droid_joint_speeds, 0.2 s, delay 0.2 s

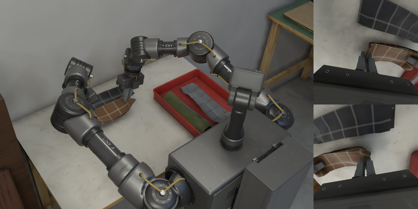R joints 109 0 -120 60 -61 37 -22, 645 -38 65, 1 21 -98, -3 -98 -21, 6. L joints 107 14 -112 63 -71 31 -40, 649 147 66, 0 -22 -97, -3 -97 22, 6. Torso joints 575. Base. Camera -379 664 1212, 55 -47 -69, -62 -78 3

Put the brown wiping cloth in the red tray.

[0.00, 0.00, 0.00, 0.00, 0.00, 0.00, 0.00, 0.96, 0.00, 0.00, 0.00, 0.00, 0.00, 0.00, 0.00, 0.95, 0.000, 0.000, 0.000, 0.00]
